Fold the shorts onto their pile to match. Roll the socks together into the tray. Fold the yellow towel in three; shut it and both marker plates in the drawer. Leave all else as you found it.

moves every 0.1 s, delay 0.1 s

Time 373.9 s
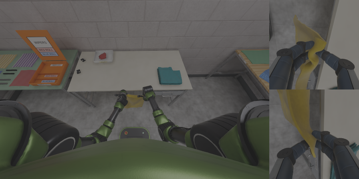C561 R527725354496585553493447585000t500495645i512504647m488504647e552653258 L472725354498594534494466594000t500509645i512493646m488494647e443653241 E500562

hold
hold
hold
hold
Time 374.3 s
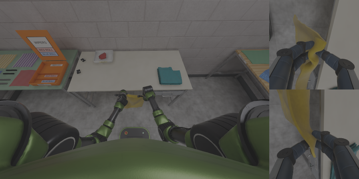C561 R527725354496585553493447585000t500495645i512504647m488504647e552653258 L472725354498594534494466594000t500509645i512493646m488494647e443653241 E500562

hold
hold
B501500500
B506500500
B513500500
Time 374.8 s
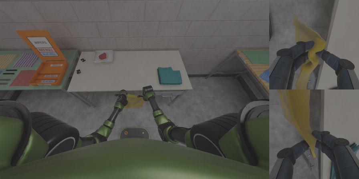C561 R527725354496585553493447584000t500495645i512504647m488504647e552653259 L472725354498594535494465594000t500509645i512493646m488494647e443653242 E500562

B521500500
B528500500
B534500500
B540500500
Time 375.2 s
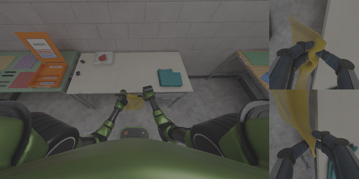C561 R527725354496585553493447584000t500495645i512504647m488504647e552653259 L472725354498594535494465594000t500509645i512493646m488494647e443653242 E500562

B546500500
B550500500
B553500500
B556501500
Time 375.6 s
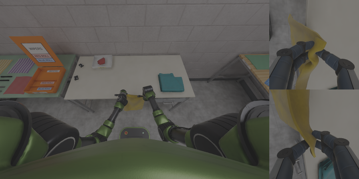C561 R527725354496585553493447585000t500495645i512504647m488504647e552653258 L472725354498594534494466594000t500509645i512493646m488494647e443653242 E500562

B559501500
B560500500
B560500500
B560500500
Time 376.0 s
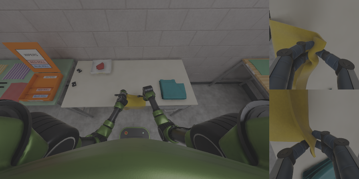C561 R527725354496585553493447585000t500495645i512504647m488504647e552653254 L472725354498594534494466594000t500509645i512493646m488494647e443653238 E500562

B558500500
B555500500
B552500500
B548500500
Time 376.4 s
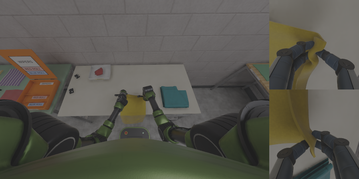C561 R527725353496585553493447585000t500495645i512504647m488504647e552653257 L472725353498594534494466594000t500509645i512493646m488494647e443653240 E500562

B543500500
B537500500
B531500500
B524500500
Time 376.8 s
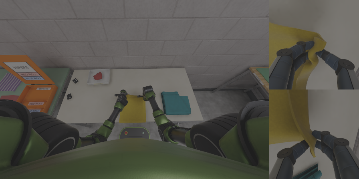C561 R527725353496585553493447585000t500495645i512504647m488504647e552653256 L472725353498594534494466594000t500509645i512493646m488494647e443653239 E500562

B517500500
B510500500
Lt500469480
hold
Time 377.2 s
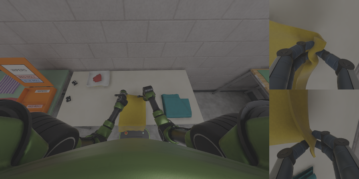C561 R527725353496585553493447585000t500495645i512504647m488504647e552653256 L472725353498594534494466594000t500509645i512493646m488494647e443653239 E500562

hold
hold
hold
hold
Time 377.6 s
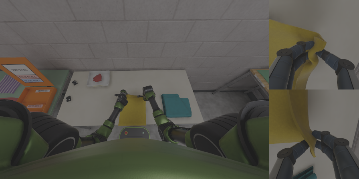C561 R527725354496585553493447585000t500495645i512504647m488504647e552653258 L472725354498594534494465594000t500509645i512493646m488494647e443653242 E500562

hold
hold
hold
hold
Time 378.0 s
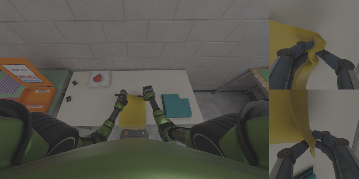C561 R527725354496585553493447585000t500495645i512504647m488504647e552653258 L472725353498594534494466594000t500509645i512493646m488494647e443653241 E500562

hold
hold
hold
hold
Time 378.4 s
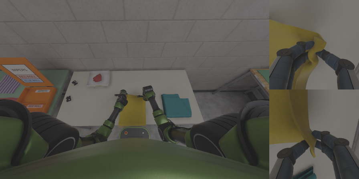C561 R527725354496585553493447585000t500495645i512504647m488504647e552653258 L472725354498594534494466594000t500509645i512493646m488494647e443653241 E500562

hold
hold
hold
hold
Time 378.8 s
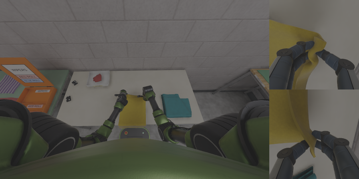C561 R527725354496585553493447585000t500495645i512504647m488504647e552653258 L472725354498594534494466594000t500509645i512493646m488494647e443653241 E500562

hold
hold
hold
hold
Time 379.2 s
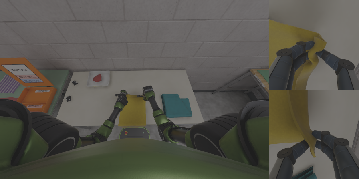C561 R527725354496585553493447585000t500495645i512504647m488504647e552653258 L472725354498594534494466594000t500509645i512493646m488494647e443653241 E500562

hold
hold
hold
hold
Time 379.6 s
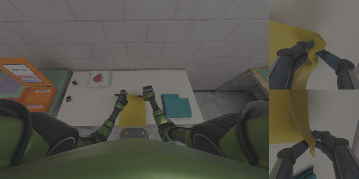C561 R527725354496585553493447585000t500495645i512504647m488504647e552653258 L472725354498594534494466594000t500509645i512493646m488494647e443653241 E500562

hold
hold
hold
hold
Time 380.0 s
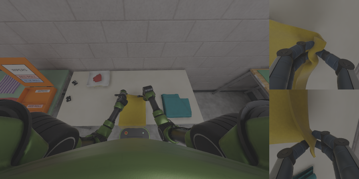C561 R527725354496585553493447585000t500495645i512504647m488504647e552653258 L472725354498594534494466594000t500509645i512493646m488494647e443653241 E500562

hold
hold
hold
hold
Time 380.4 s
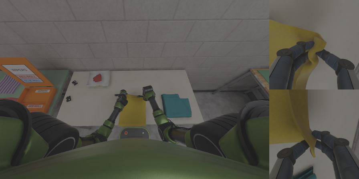C561 R527725354496585553493447585000t500495645i512504647m488504647e552653258 L472725354498594534494466594000t500509645i512493646m488494647e443653241 E500562

hold
hold
hold
R500500504 L500499503
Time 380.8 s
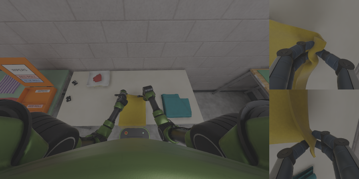C561 R527725354496585553493447585000t500495645i512504647m488504647e552653258 L472725354498594534494466594000t500509645i512493646m488494647e443653241 E500562

R500500509 L500500508
R500500514 L499500512
R500500515 L499500513
R500500517 L499500515
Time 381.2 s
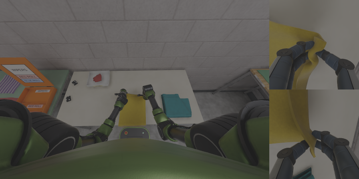C561 R526725358496585553493447585000t500495645i512504647m488504647e551652262 L471725357498594534494466594000t500509645i512493646m488494647e444653244 E500562

R500500517 L500500515
R500499518 L500500516
R500500519 L500500517
R499500520 L499500517
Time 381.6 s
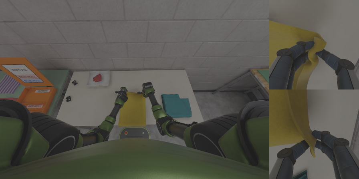C561 R526725365496585553493447585000t500495645i512504647m488504647e550651269 L471725363498594534494466594000t500509645i512493646m488494647e446653249 E500562

R499500520 L499500518
R500500520 L499500517
R500500519 L499500516
R500499517 L499499515
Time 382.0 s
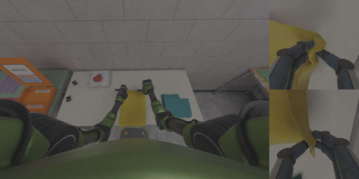C561 R526726372496585553493447585000t500495645i512504647m488504647e548648276 L471726370498594534494466594000t500509645i512493646m488494647e448653255 E500562

R500499516 L499499514
R500499515 L500499513
R500500513 L500500511
R500499508 L500500507
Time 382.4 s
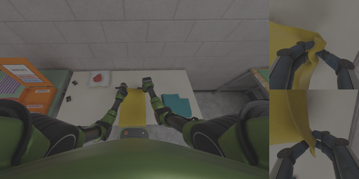C561 R526726378496585553493447585000t500495645i512504647m488504647e547646282 L471726375498594534495466594000t500509645i512493646m488494647e449652260 E500562

hold
R500499500
hold
hold
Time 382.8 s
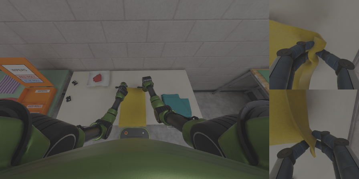C561 R526726379496585553493447585000t500495645i512504647m488504647e547645283 L471726376498594534494466594000t500509645i512493646m488494647e450652261 E500562

hold
hold
hold
R500499499
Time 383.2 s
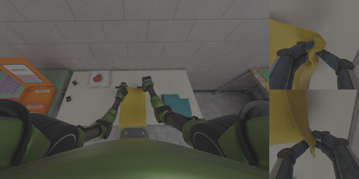C561 R526726379496585553493447585000t500495645i512504647m488504647e547645284 L471726376498594534494466594000t500509645i512493646m488494647e450652261 E500562

hold
hold
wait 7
R500496493501500500500 L500496494501500500500
R500493488503501500500 L499493488503500500500
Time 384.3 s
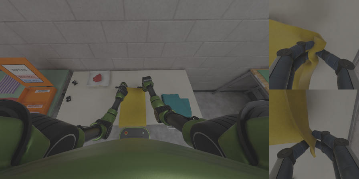C561 R526726379496585553493447584000t500495645i512504647m488504647e547646283 L471726375498594535494465594000t500509645i512493646m488494647e449652260 E500562

R499492483504501500500 L499491484504500500500
R499491482504501500500 L499491482505500501500
R499492481504500500500 L500492482505500501500
R500493481504500500500 L500494482506500500500
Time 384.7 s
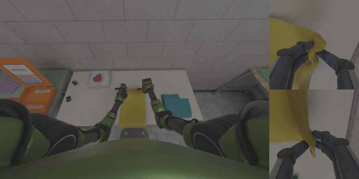C561 R526723373496582557494443582000t500495645i512504647m488504647e548649274 L470723370497592540495460592000t500509645i512493646m488494647e447653253 E500562

R500495481504501500500 L500494482506500500500
R500496480504501501500 L500496481506500500500
R500497478505501501500 L500497479506500500500
R500499477505500500500 L500499477506500500500
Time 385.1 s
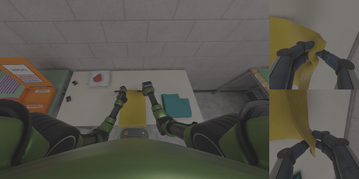C561 R526721366496579561495439579000t500495645i512504647m488504647e551652264 L470721363497589546495454589000t500509645i512493646m488494647e445653244 E500562

R500500476505500500500 L500499476506500500500
R500501475505500500500 L500501475507500501500
R500501474506500501500 L500502474507500501500
R500502474506500501500 L500502473507500501500
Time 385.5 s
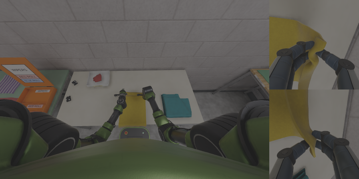C561 R526722358496575566495434575000t500495645i512504647m488504647e554653253 L470721355497585553495447585000t500509645i512493646m488494647e441653237 E500562

R500502474506500500500 L500502473507500500500
R500503474506500500500 L501503474508500500500
R500504474506500500500 L500504474507500500500
R500505475506500501500 L500506475507500500500
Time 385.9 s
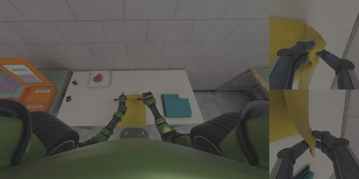C561 R526723349496570571496429570000t500495645i512504647m488504647e557653243 L470722346496580560495440579000t500509645i512493646m488494647e436652230 E500562

R500508475505500501500 L500508476506500500500
R500511476505500501500 L500511476506500501500
R500514477504500500500 L500513477506500501500
R500516478504500500500 L499516478506500501500
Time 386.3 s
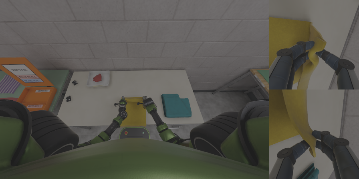C561 R526727340496565576496424565000t500495645i512504647m488504647e561652235 L470727337496574567496433574000t500509645i512493646m488494647e432651228 E500562

R499516479504500500500 L499516479506500500500
R500517480504500500500 L500516480506500500500
R500516481504499500500 L500516481505500500500
R500516482 L500515483504500500500
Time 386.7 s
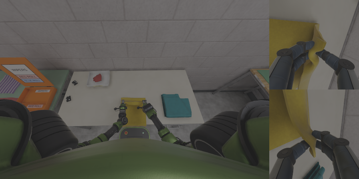C561 R526732334496562578496421562000t500495645i512504647m488504647e565652230 L470732331495570571496428570000t500509645i512493646m488494647e430651229 E500562

R500514484502500501500 L500515485
R500515485502500501500 L500515485502500500500
R500515486502500500500 L500515486502500500500
R500515487502500500500 L499515487502500501500
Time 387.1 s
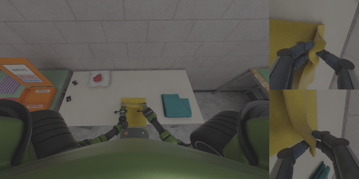C561 R526738329495560580496420560000t500495645i512504647m488504647e567651229 L470737326496568574496426567000t500509645i512493646m488494647e429651232 E500562

R500514488502500500500 L499514488502500501500
R500514488 L500514489502500500500
R500514489502500500500 L500515489502500500500
R500514489 L500514490502500500500
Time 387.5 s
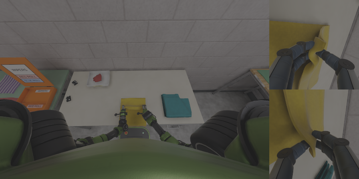C561 R526743325495558581496419558000t500495645i512504647m488504647e568651229 L470743322495566575496425566000t500509645i512494646m488494647e431652236 E500562

R500509493 L500509493
hold
R500501499
hold
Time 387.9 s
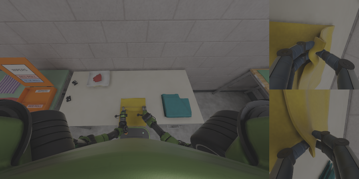C561 R526745323495557582497418557000t500495645i512504647m488504647e568651229 L470745320495565576496424565000t500509645i512494646m488494647e432652238 E500562

hold
hold
hold
L500500500
hold
hold
L500500500
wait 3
R500500498t500529481i500477487m500478487 L500500498t500472483i500523488m500524487
Rt500513491i500491494m500492494 L500500497t500486492i500510494m500510493
R500499497t500494499i500508499m500508499 L500500497t500503499i500494499m500494498
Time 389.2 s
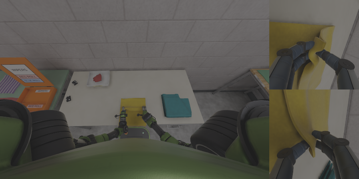C561 R526746323495557582497418557000t500494645i512504647m488504647e569651229 L470745320495565576496424565000t500510645i512493646m488494647e433652238 E500562

R500499497t500486500i500514500m500514500 L500500497t500509501i500489500m500488499
R500500497t500485502i500515501m500515501 L500500497t500511502i500489501m500489500
R500500497t500490501 Lt500509502m500491501
Rt500497500i500503500m500503500 Lt500503500i500497500m500497500
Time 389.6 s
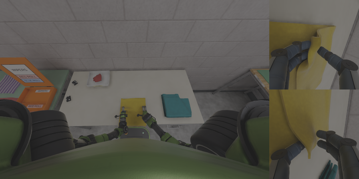C561 R526745322495557582497418557018t500482645i512517646m488517647e569651229 L470745319495565576496424565019t500518645i512483646m488483646e432652238 E500562

L500499499
Ri500499500 Lt500499500i500501500m500501500
Rm500499500 Lt500499500
hold
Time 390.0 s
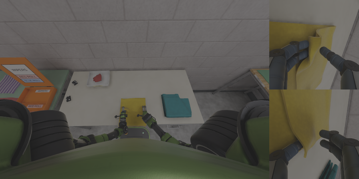C561 R526745322495557582497418557021t500480645i512518646m488518647e569651229 L470745319495565576496424565021t500519645i512482647m488482646e432652238 E500562

hold
R500499494 L500500494
R500499489 L500499488
R500499484 L500498484
R500497484 L500498483
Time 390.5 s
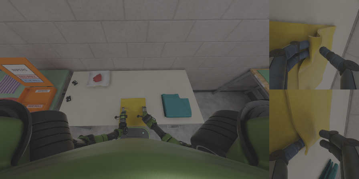C561 R526745319495558582497418557021t500480645i512518646m488518647e571650227 L470745316495565576496424565021t500519645i512482647m488482646e430652238 E500562

R500496484 L500496484
R501494485 L500494486
R500491486 L500491488
R500487487 L499488490
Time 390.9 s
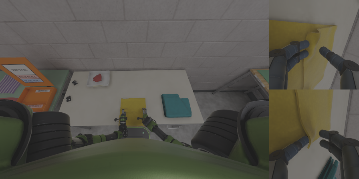C561 R526743313495557582497418557021t500480645i512518646m488518647e576649225 L470743310495565576496424565020t500519645i512482647m488482646e425651240 E500562

R500484489 L500484492
R500482491 L500482493
R500482494 L500481495
R500482495 L500482497
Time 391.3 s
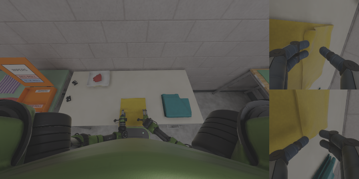C561 R526737310495557582497418557021t500480645i512518646m488518647e581647223 L470737308495565576496424565020t500519645i512482647m488482646e419649240 E500562

R500488497 L500488499
L500494499
hold
hold
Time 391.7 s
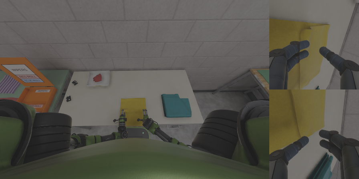C561 R526734310495557582497418557021t500480645i512518646m488518647e582646222 L470734308495565576496424565020t500519645i512482647m488482646e416649239 E500562

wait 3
R500500500
hold
hold
L499500506
L498500513
L497500518
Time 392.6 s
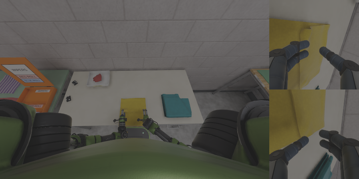C561 R526734310495557582497418557021t500480645i512518646m488518647e582646222 L470734309495565576496424565020t500519645i512482647m488482646e417649237 E500562

L497500518
L496501517
L497502517
L497502516
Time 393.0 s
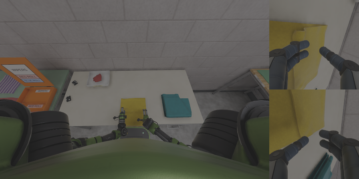C561 R526734310495557582497418557021t500480645i512518646m488518647e582646222 L469734316495565576496424565020t500519645i512482647m488482646e421649233 E500562

L497502516
L497502515
L498503515
L498504514
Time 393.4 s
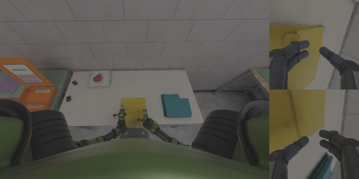C561 R526734310495557582497418557021t500480645i512518646m488518647e582646222 L468735322495565576496424565020t500519645i512482647m488482646e426650231 E500562

L498504513
L497505511
L498506509
L498508507
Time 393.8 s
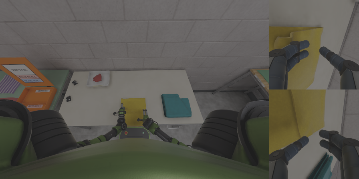C561 R526734310495557582497418557021t500480645i512518646m488518647e582646222 L467737326495565576496424565020t500519645i512482647m488482646e430651231 E500562

L499510506
L499513505
L499516502
L498514496
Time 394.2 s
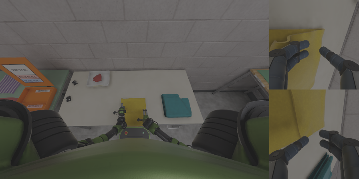C561 R526734310495557582497418557021t500480645i512518646m488518647e582646222 L467741328495565576496424565020t500519645i512482647m488482646e434652234 E500562

L496509489
L495504484
L495502482
L495501482
